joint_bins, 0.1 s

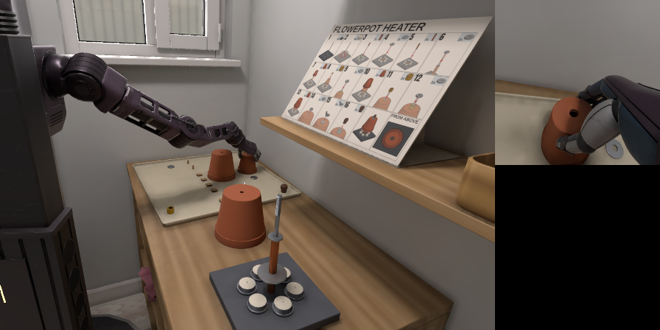R joints 30 45 5 41 13 -41 72, 508 -640 857, 50 2 -87, 5 -100 1, 55, tips 13 9 105, 18 77 107, 3 76 105, -10 74 102, -23 75 92. Torso joints 716. Base. Camera -762 -467 1319, 92 -13 -37, -12 -99 5

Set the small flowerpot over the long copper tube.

127 128 129 131 128 126 129 128 128 128 128 128 128 128 128 128 128 128 128 128 128 128 128 128 128 128 128
